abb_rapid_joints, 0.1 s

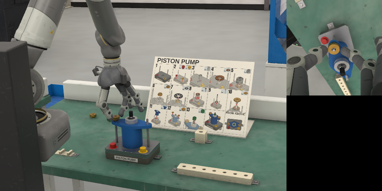R joints 55 22 40 127 -35 43 23, 450 -138 157, 0 0 -100, 85 -53 0, 29, tips 0 -28 176, 30 98 176, 0 25 178, -30 97 176. Torso joints 842. Base. Camera -1073 -659 745, 92 25 -31, 25 -97 -4
MoveAbsJ [54.9,22.2,39.6,127.4,-35.0,43.3,22.8], vmax, fine, tool0;
g_MoveTo 29.5;
Set_thumb [0.0,-27.6,176.3];
Set_index [30.3,97.9,175.6];
Set_middle [0.0,25.2,178.3];
Set_ring [-30.3,97.3,175.6];
Set_torso [842.0];
Set_base [0.0,0.0,0.0];

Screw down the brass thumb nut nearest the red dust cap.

MoveAbsJ [60.1,24.3,45.8,127.6,-40.2,44.4,0.9], vmax, fine, tool0;
g_MoveTo 31.6;
Set_thumb [0.0,-29.1,176.3];
Set_index [30.3,106.9,170.6];
Set_middle [0.0,25.9,178.3];
Set_ring [-30.3,106.3,170.6];
